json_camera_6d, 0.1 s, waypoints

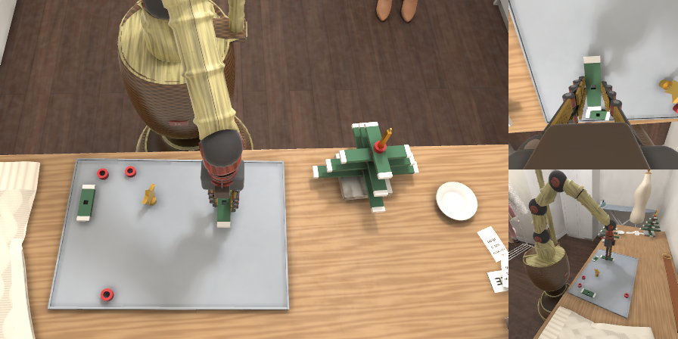R -74 77 1083, -4 44 90, -100 -2 -4, 31. Base. Camera 1080, 4 -43 -90
{"arm": {"position": [-0.074, 0.077, 1.083], "rotation": [0.002, 0.898, -0.441, -0.999, -0.017, -0.040], "gripper": 0.031}, "base": [0.000, 0.000, 0.000]}

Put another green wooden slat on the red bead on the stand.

{"arm": {"position": [-0.021, 0.035, 1.029], "rotation": [0.222, 0.882, -0.416, -0.974, 0.183, -0.131], "gripper": 0.000}, "base": [0.000, 0.000, -0.001]}
